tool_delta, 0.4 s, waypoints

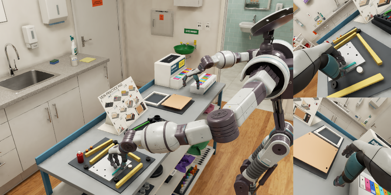R 351 892 2016, 0 100 0, -85 0 53, 100, tips 22 -2 153, 30 119 155, 6 119 154. L -178 969 1129, 0 100 0, 81 0 -58, 17, tips 21 -39 153, 34 -76 155, 9 -76 154. Base. Camera 1023, -1 44 90, 100 3 0

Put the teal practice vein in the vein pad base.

R500500500500500500499t500500500m500499500 L500500512500500500501t500500500i499500500m500500500 B500500500
